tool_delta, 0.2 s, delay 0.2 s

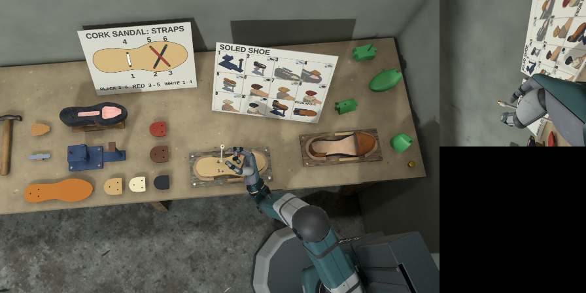R 38 1281 337, -80 -59 14, 19 -3 98, 16, tips 15 25 125, 15 68 126, 6 43 75. Base. Camera 1482, 0 96 28, 100 0 0

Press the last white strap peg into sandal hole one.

R496513506500505506501t500500500i500500500m500500499 B500500500
